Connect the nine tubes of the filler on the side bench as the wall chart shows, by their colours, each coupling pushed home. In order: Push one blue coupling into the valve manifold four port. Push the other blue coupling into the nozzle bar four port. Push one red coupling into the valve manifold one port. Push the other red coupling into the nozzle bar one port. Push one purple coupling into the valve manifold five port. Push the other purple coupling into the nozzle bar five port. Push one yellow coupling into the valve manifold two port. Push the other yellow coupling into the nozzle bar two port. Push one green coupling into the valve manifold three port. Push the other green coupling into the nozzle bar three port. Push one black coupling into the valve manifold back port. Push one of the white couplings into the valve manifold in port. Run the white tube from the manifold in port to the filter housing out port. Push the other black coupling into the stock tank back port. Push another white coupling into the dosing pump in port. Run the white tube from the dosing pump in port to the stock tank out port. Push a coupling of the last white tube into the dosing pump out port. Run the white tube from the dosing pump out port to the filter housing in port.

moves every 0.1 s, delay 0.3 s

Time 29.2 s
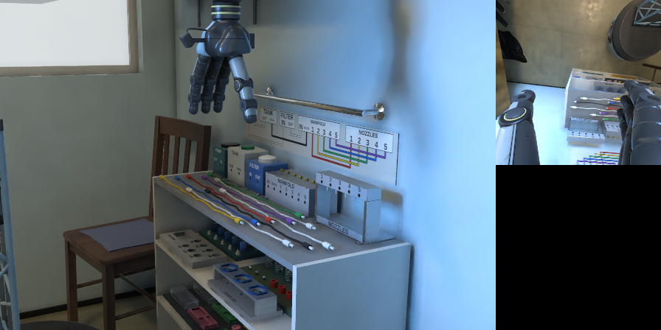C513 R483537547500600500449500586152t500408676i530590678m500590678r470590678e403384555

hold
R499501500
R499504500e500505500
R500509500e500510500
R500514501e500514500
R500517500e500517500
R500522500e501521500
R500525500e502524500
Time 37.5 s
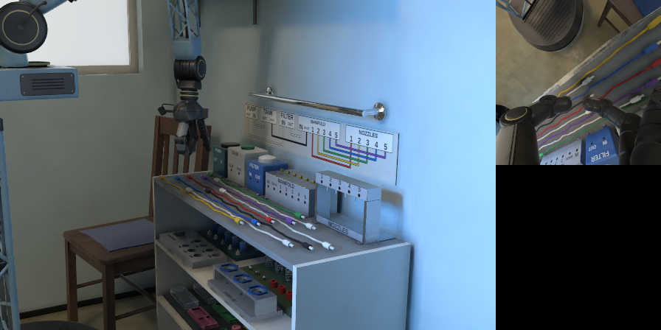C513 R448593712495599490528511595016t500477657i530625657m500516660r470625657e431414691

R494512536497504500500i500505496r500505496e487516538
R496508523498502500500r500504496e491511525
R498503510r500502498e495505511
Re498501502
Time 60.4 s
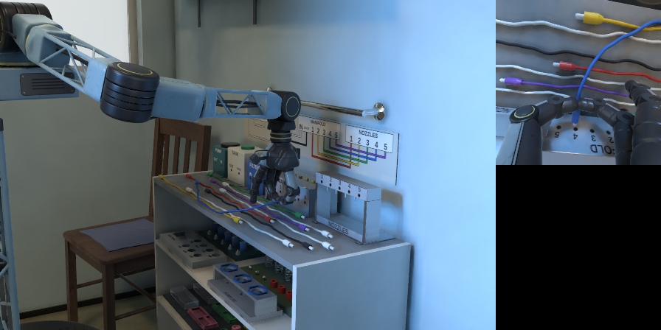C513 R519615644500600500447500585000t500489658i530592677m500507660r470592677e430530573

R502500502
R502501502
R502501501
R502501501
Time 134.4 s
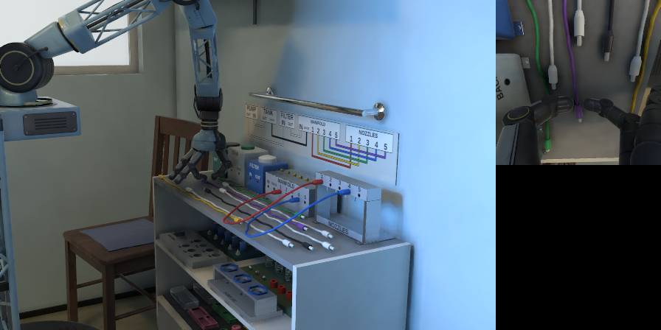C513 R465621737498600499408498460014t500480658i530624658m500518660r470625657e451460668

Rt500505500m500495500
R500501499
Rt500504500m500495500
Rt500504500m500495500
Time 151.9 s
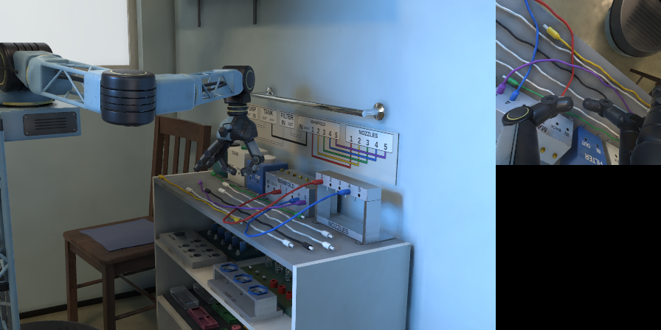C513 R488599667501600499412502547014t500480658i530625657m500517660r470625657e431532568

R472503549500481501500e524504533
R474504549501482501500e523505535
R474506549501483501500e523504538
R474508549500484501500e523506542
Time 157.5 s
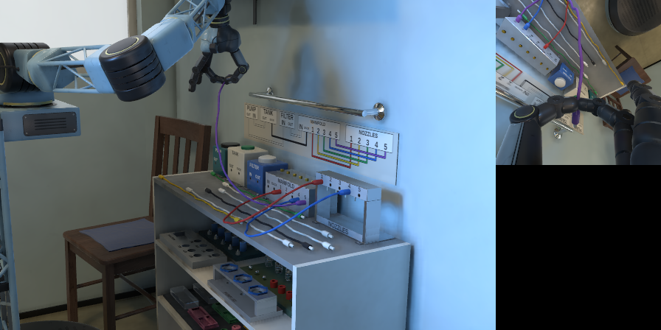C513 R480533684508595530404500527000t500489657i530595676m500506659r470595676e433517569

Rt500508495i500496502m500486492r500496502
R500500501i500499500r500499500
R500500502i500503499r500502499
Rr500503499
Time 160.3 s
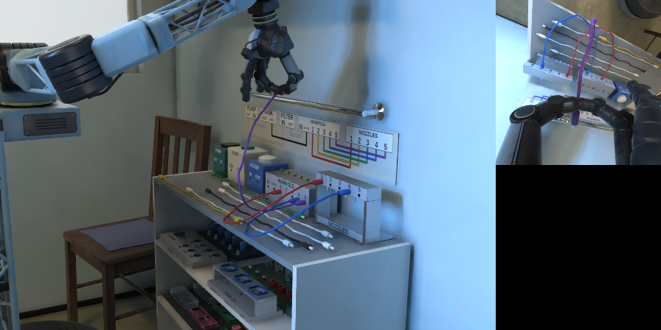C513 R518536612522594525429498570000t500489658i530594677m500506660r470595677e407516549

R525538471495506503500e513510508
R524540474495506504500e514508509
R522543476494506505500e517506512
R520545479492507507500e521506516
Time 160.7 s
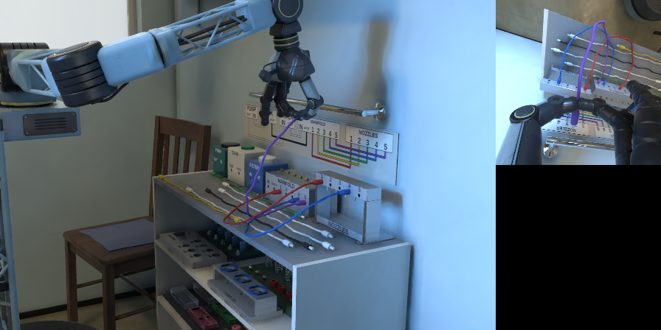C513 R528551597519596518435499576000t500489658i530594677m500506660r470595677e410519550

R519548484491507509500e526505521
R518550488491506510500e531507526
R519550492493504508500
R520548497495503504500
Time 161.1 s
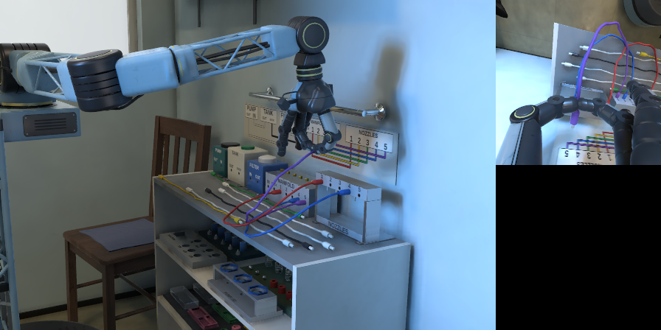C513 R537570586510599509443499582000t500489658i530594677m500506660r470595677e418523556

R518537501
R515523504498500500500
R509511504
hold
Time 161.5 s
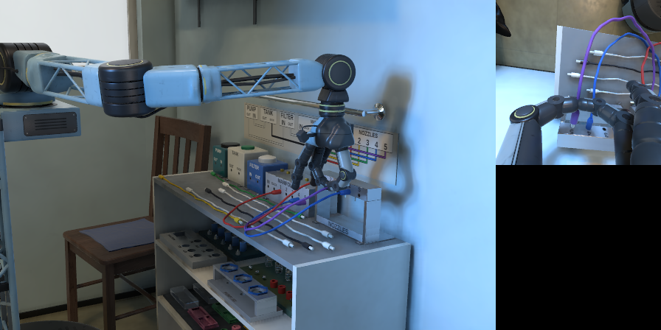C513 R545591582500600501448499585000t500489658i530594677m500506660r470595677e430527566

Rt500517488m500473480r500499500
Rt500514491i500497501m500478485r500497501
Rt500510494i500494502m500483489r500495502
Rt500508495i500497501m500486492r500497501
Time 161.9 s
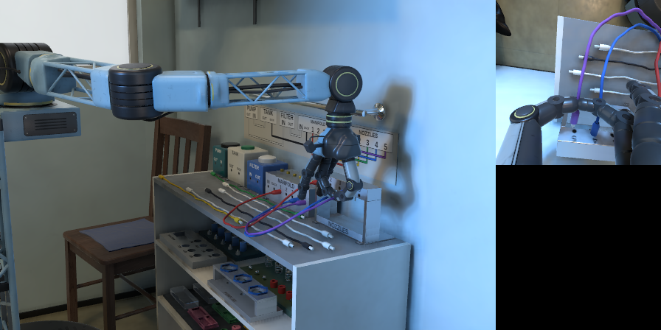C513 R548596583500600500447500585000t500489658i530594677m500506660r470595677e434529571

Ri500501500r500500499
Ri500503499r500502499
Ri500503499r500503499
R501500501r500503499
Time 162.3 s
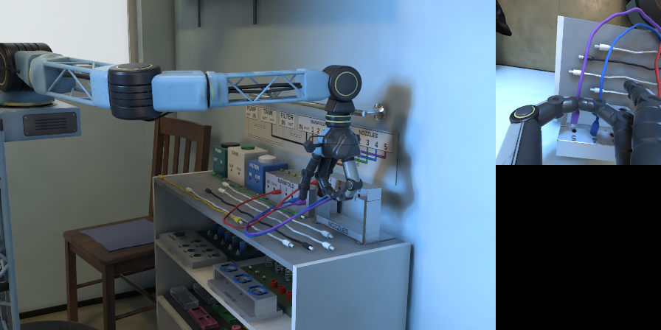C513 R548596583500600500447500585000t500488658i530590678m500506660r470590678e434529570

R503500503i500502499
R504500504
R504501504
R504501504
R504501504
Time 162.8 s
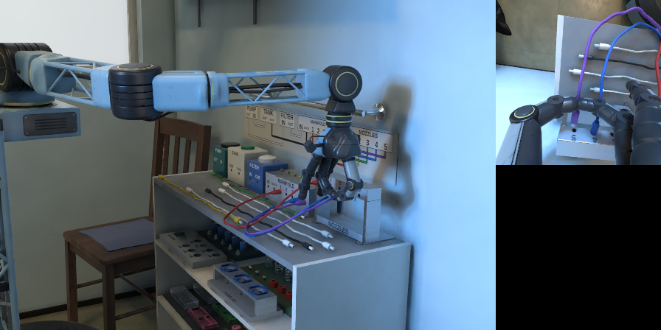C513 R549596583500600500447500585000t500488658i530593677m500506660r470594677e434529571

R503501504
R502501503
R502501502
R502501501
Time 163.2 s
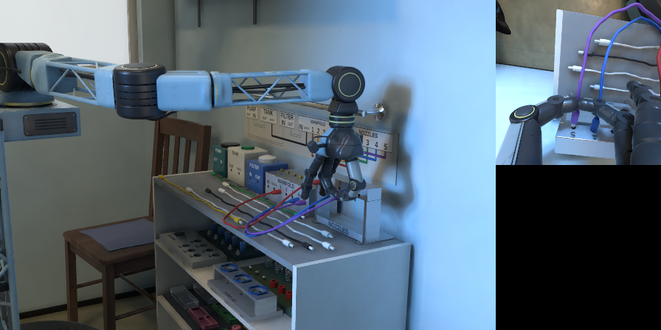C513 R551596585500600500447500585000t500488658i530594676m500506660r470594676e436529573

R501502501
R501502502
R502502502
R503501502
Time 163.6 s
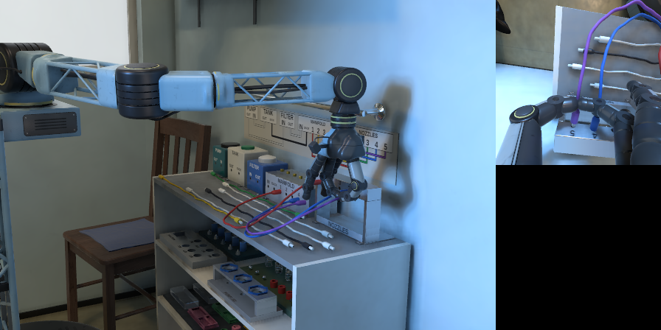C513 R552597586500600500447500585000t500488658i530594676m500506660r470594676e437530574

R503499501t500510494m500484490
R504498500t500512493m500481488
R504498501t500514491m500479485
R504498503t500515490m500476483
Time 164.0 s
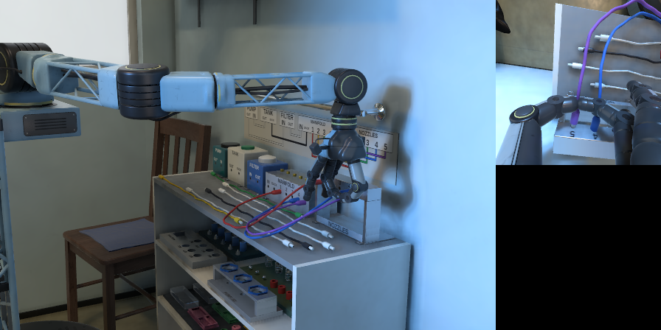C513 R552598586500600500447500585000t500488658i530594676m500506660r470594676e438530575

R504498504t500517488m500474480
R505498505t500518487m500471478
R505498504
R506498505
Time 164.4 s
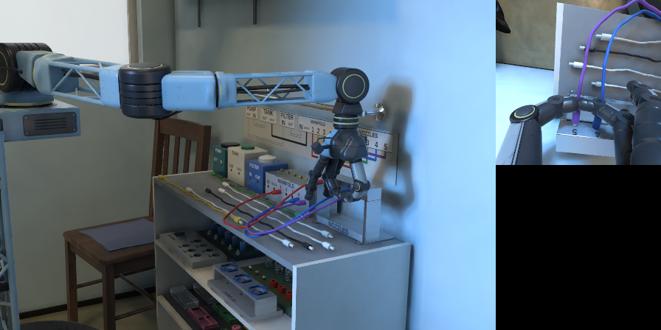C513 R553597586500600500448500585000t500489658i530594676m500506660r470594676e439529576

R507499506
R508499507
R509499508
R509499510
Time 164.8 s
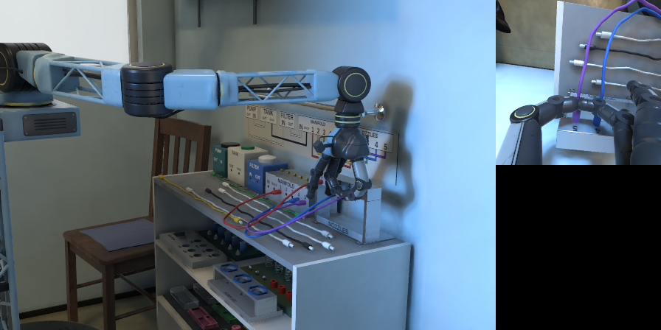C513 R555596586500600500448500585000t500489658i530594676m500506660r470594676e440529577

R510498511t500518488m500472479
R500501501t500516489i500502499m500475482r500502499 B500500500
Rt500514491i500503498m500478485r500504498
Rt500513492i500505498m500480486r500505498
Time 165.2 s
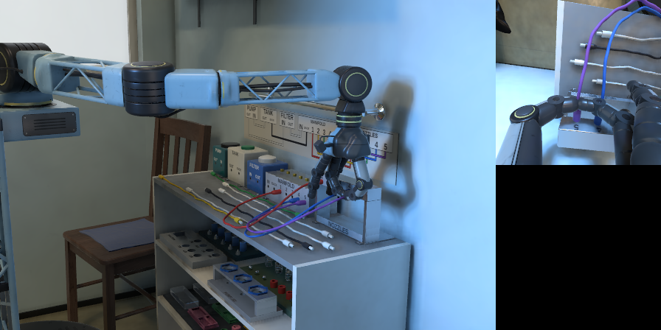C513 R555596586500600500448500586000t500489658i530594676m500506660r470594676e440529578

Ri500506498m500479486r500506498
Rt500514491i500505498m500478485r500504498
R502500502
R502499504t500515490m500477484
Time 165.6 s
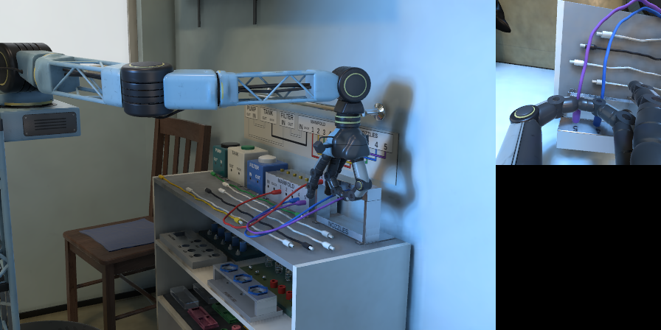C513 R555597586501600500448501585000t500489658i530597675m500506660r470597675e439529577

R504499506i500499500m500476483
R506499506r500499500
R506499506t500516489m500475482r500499501
R506499507i500499501m500475481r500499501
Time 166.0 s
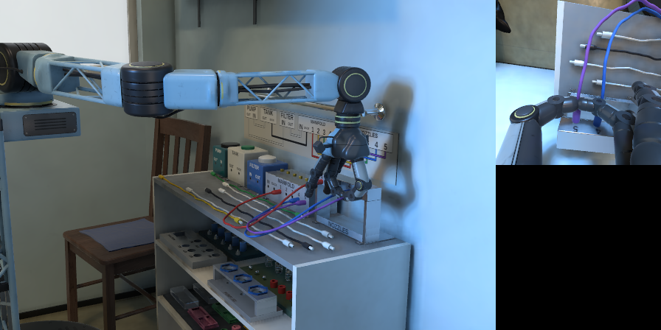C513 R554597586500600500448500585000t500489658i530602673m500506660r470601673e439529577

R506498507t500517489i500498501m500474481r500498501
R506497507t500517488m500474480
R507497509i500498501m500473480r500498501
Rt500518488i500498501m500472479r500498501
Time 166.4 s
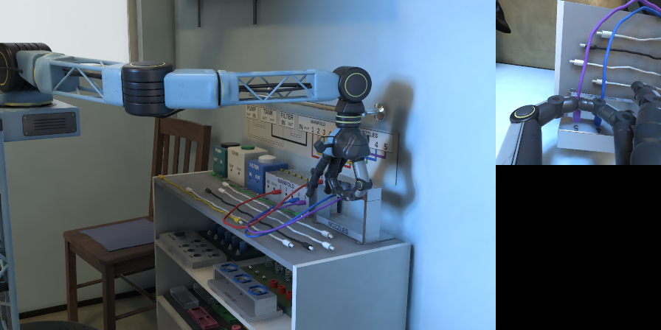C513 R555596586500600500448500585000t500489658i530600673m500506660r470601674e440529578

R507497510t500518487m500472478
Rt500516489m500475481
Rt500514491i500501500m500478485r500501500
Rt500512492i500503498m500481487r500503499
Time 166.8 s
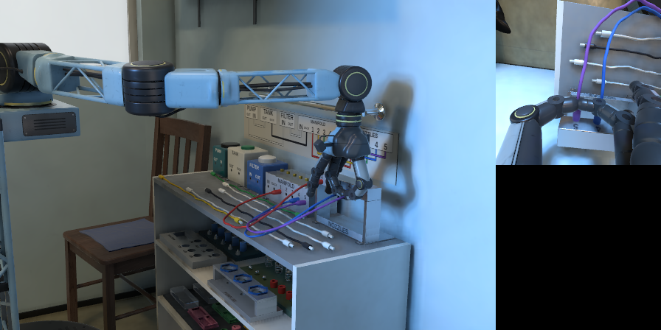C513 R555596586500600500448500586000t500489658i530598675m500506660r470598675e440528578

Rt500510494i500505497m500484490r500505497
Rt500508495i500507496m500488492r500507496
Rt500505497i500508496m500491495r500508495
R507500509t500504498i500509495m500494497r500509495
R507501509i500509494r500509494
R507502509i500508495r500508495
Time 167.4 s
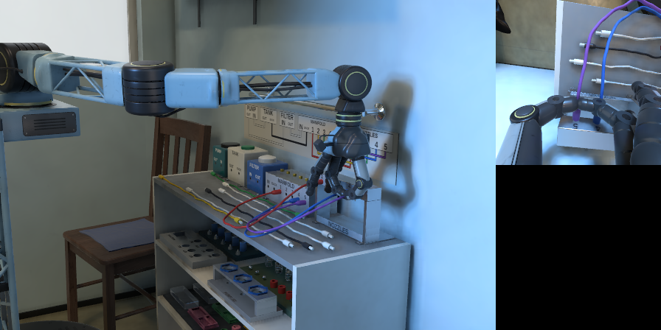C513 R555596587500600500448500586000t500488659i530602672m500507661r470602673e440528578

R505502507t500506496m500492495
R505501507i500503498m500492495r500503498
R506502508i500501499r500502499
R507502508i500501499
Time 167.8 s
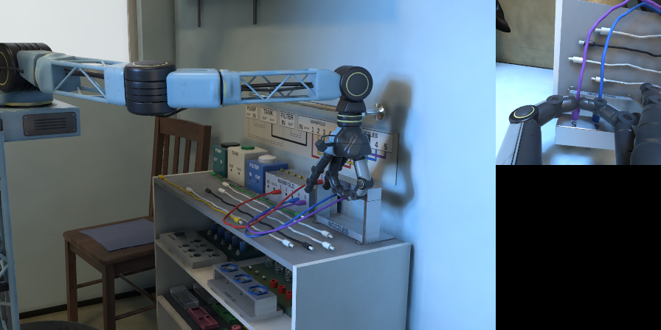C513 R556596588500600500448500585000t500487660i530613666m500509662r470613666e441528579

Rt500506497
Rr500503498
Rt500506496m500491495
hold
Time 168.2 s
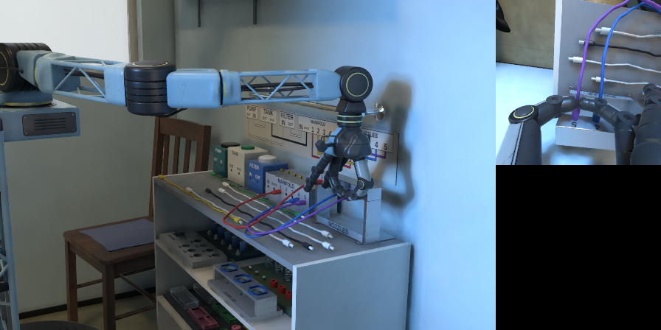C513 R556596588500600500448500585000t500486659i530616664m500509662r470618663e441528579

Rt500507496i500499501m500489495r500501499
R499501501
R496501501t500508495i500497502m500488493r500501499
R496501503i500498501m500488493r500501499
Rt500509495i500498501m500487493
R499501501t500510494i500499501m500487492
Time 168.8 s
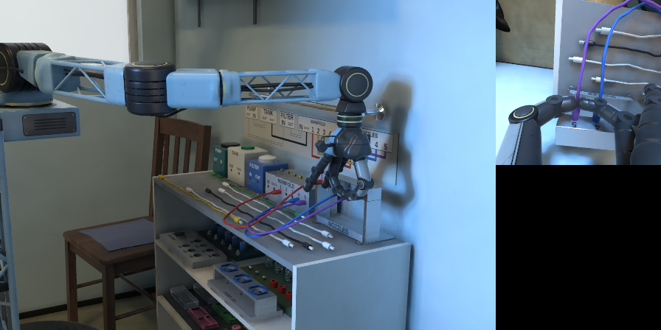C513 R556596588501600500448500585000t500486660i530616664m500509661r470617664e440528578

Rt500511494i500498501m500487492
Rm500486491r500502498
Rt500512493i500498501m500485491
R500500500500500500500i500499501m500484490
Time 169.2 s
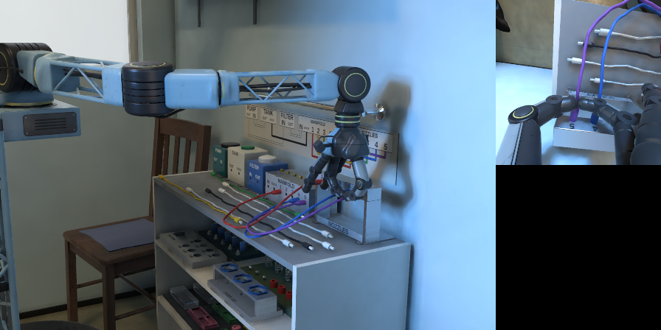C513 R555597588500600500448500585000t500486660i530613666m500508661r470615666e440528577

Ri500498501r500504497
Rt500513492i500498502m500483489r500504497
Ri500498502m500482489
R500500500i500498501m500481488r500502498
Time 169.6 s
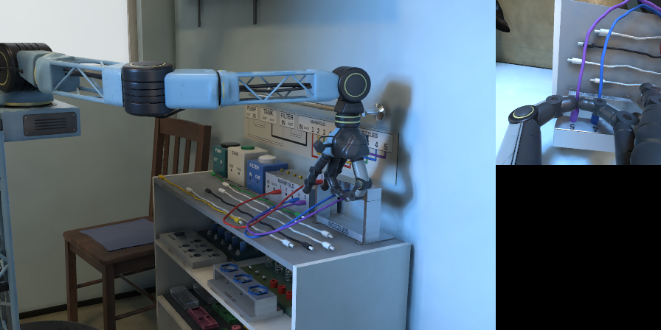C513 R555597588500600500448500585000t500486660i530611667m500508661r470612668e440528577

Rt500514491m500481487
Ri500498501m500480487r500502498
Ri500498501m500479486
Ri500499501m500480487r500503498
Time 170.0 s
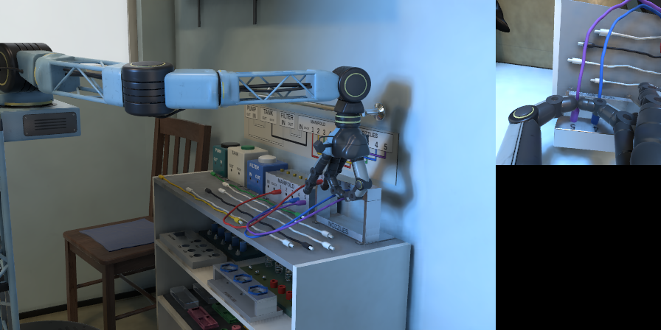C513 R555597588500600500448500585000t500486660i530609669m500508661r470612667e440528577

Rt500509493i500504497m500487491r500508494
Rt500500496i500513491m500500496r500509493
Rt500494499i500515489m500509499r500514489
Rt500494499i500512491m500510499
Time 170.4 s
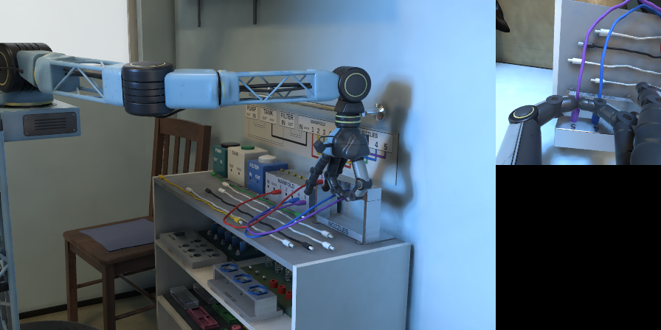C513 R555596588500600500448500585000t500486660i530606670m500508661r470609670e440528577

Rt500494500i500507494m500510501
Rt500497500i500504497
Rt500499500r500504496
R499497500r500503497
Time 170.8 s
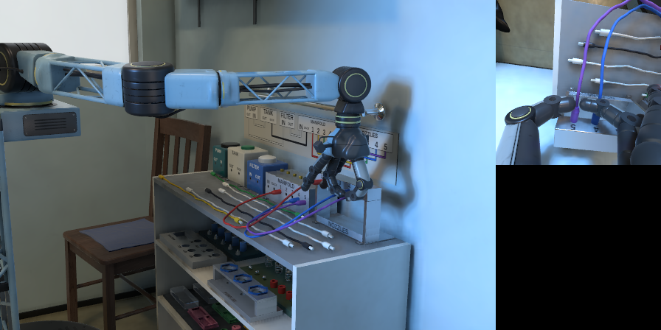C513 R555597588500600500448500585008t500482658i530621660m500514659r470620662e440529577

R497486500t500501500m500501501r500503497
R492475499m500500501r500504496
R479470496500498500500m500499500
R466474496501497501500m500498500
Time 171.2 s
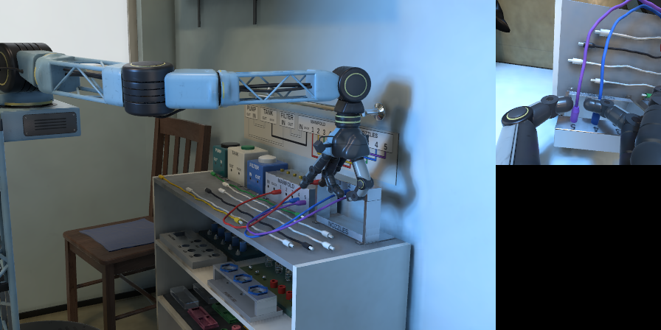C513 R555596588500600500448500585016t500479658i530625657m500519660r470622659e440528577

R455484502501494501500
R450493511500492501500e463505465
R448498518500490501500
R449499522501489501500
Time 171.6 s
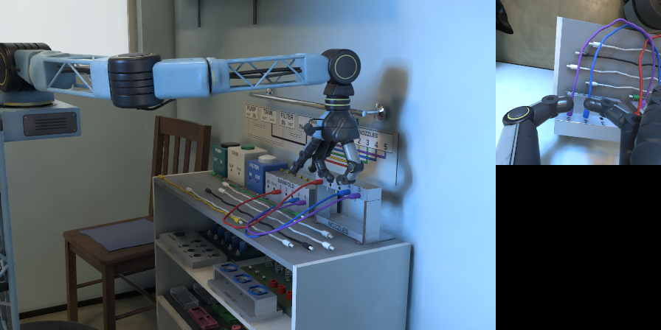C513 R546585587500600500446500584015t500480658i530625657m500519660r470622659e432523568

R449500526501489502500
R450499529501489502500e476506483
R452499532501488502500e479507486
R454500535501487502500e484506490
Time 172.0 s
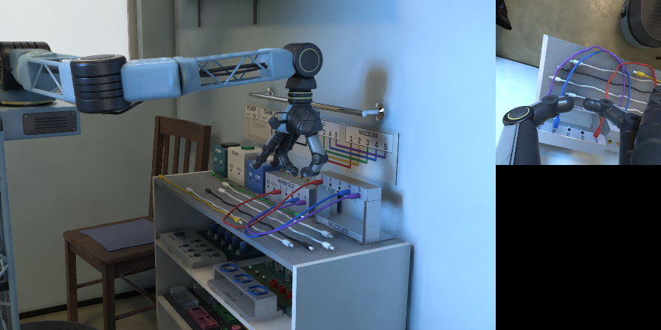C513 R524583594501600499434502575014t500480658i530625657m500518660r470622659e416525554

R458500538501486502500e490504494
R462500542501486502500e495503497
R466501546501486502500e502503501
R470501549501486501500e508503505
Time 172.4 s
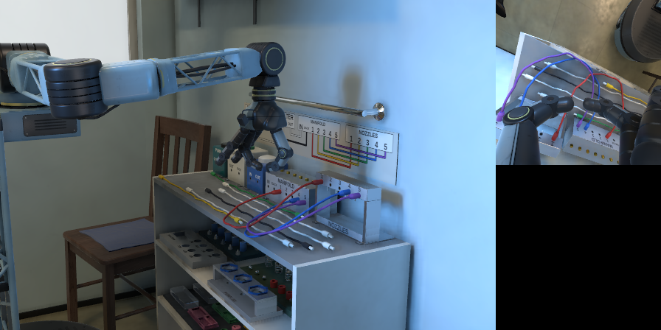C513 R504583608501600499422502563014t500480658i530625657m500518660r470622659e406527548

R471503550501486501500e513504508
R471504550501486501500e517505512
R471505550501485502500e519505513
R473504550501485501500e521502515
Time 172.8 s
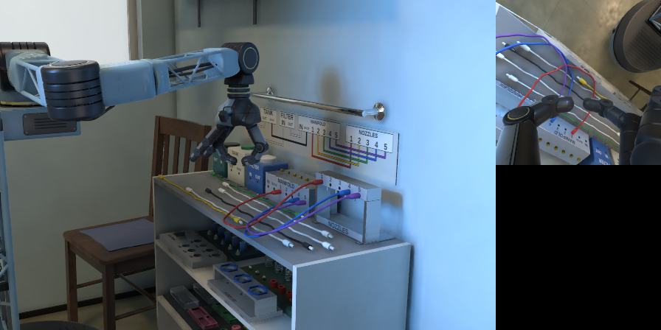C513 R489583627501600499411501545014t500480658i530625657m500518660r470622659e406527548

R472506550501486501500e524506519
R472506550501486501500e525505520
R473508550501486501500e527505523
R473508549500486501500e529506526
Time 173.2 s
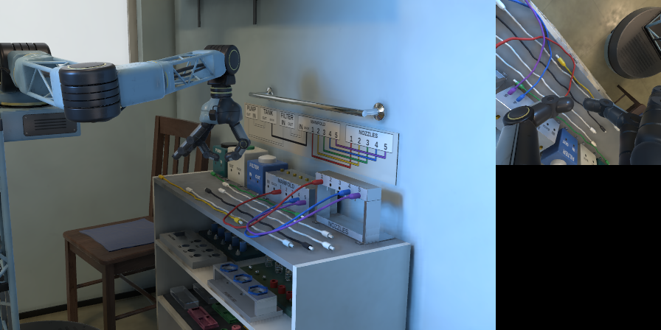C513 R477585649500600500403501525014t500480658i530625657m500518660r470622659e414529553

R473508549500486501500e530507529
R473508549501487500500e530506533
R473508549501487500500e530504534
R473508549501487501500e531504540
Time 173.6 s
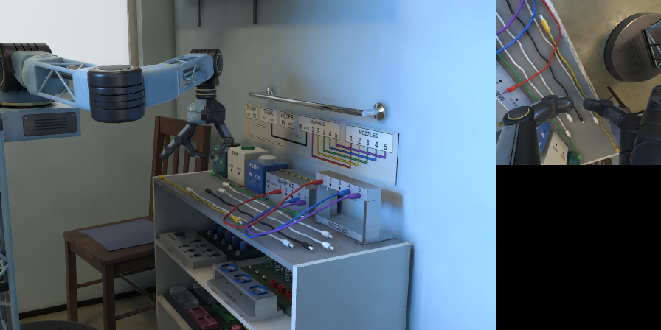C513 R465588671500600499400500504014t500480658i530625657m500518660r470622659e426530563

R474508550501488501500e531505543
R474509550501489500500e529507544
R474509549501488500500e527508548
R474509549500488501500e527507552
